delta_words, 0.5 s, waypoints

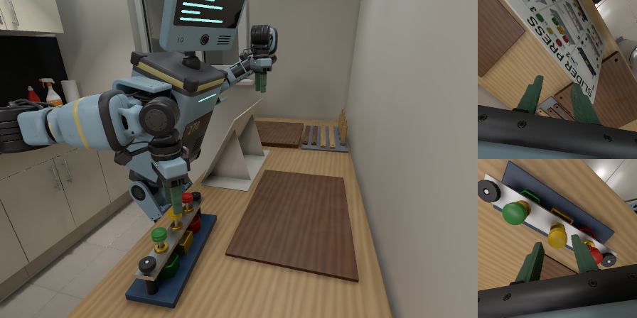R -162 327 512, 0 100 0, -54 0 84, 43. L 88 156 1120, 0 100 0, -34 0 94, 43. Base. Camera 478, -1 39 92, 100 3 0

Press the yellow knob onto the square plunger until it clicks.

R tipaway 0 close 30 L left 1 tipaway 0 B500501500
